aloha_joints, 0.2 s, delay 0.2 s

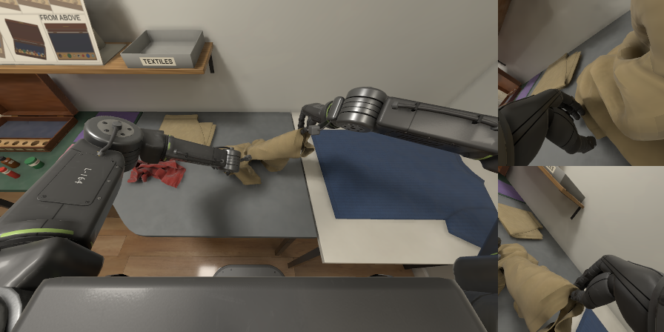R joints 94 61 -95 124 51 -57 59, 524 -169 280, 19 6 -98, 94 28 20, 0, tips 13 32 104, 18 45 106, 8 45 106, -10 38 102, -23 72 92. L joints 82 19 -122 89 45 -74 127, 539 107 30, 0 0 -100, -82 -57 0, 38, tips 13 -14 105, 18 -65 105, 4 -65 105, -10 -66 102, -24 -67 91. Torso joints 715. Base. Head 0 54. Camera 127 -1 635, 58 0 -81, 0 -100 0
[1.426, 0.325, -2.131, 1.556, 0.788, -1.291, 2.209, 0.47, 0.013, -0.014, 0.105, 0.018, -0.065, 0.105, 0.004, -0.065, 0.105, -0.010, -0.066, 0.102, -0.024, -0.067, 0.091, 1.639, 1.065, -1.651, 2.172, 0.885, -1.003, 1.035, 0.00, 0.013, 0.032, 0.104, 0.018, 0.045, 0.106, 0.008, 0.045, 0.106, -0.010, 0.038, 0.102, -0.023, 0.072, 0.092, 0.715, 0.000, 0.000, 0.000, 0.001, 0.948]

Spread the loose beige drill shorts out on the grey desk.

[1.402, 0.316, -2.134, 1.528, 0.773, -1.277, 2.211, 0.48, 0.013, -0.014, 0.105, 0.018, -0.065, 0.105, 0.004, -0.065, 0.105, -0.010, -0.065, 0.102, -0.024, -0.067, 0.091, 1.639, 1.065, -1.651, 2.172, 0.886, -1.003, 1.035, 0.00, 0.017, 0.065, 0.085, 0.016, 0.024, 0.096, 0.004, 0.034, 0.100, -0.010, 0.038, 0.102, -0.023, 0.071, 0.092, 0.715, 0.000, 0.000, 0.000, 0.000, 0.947]
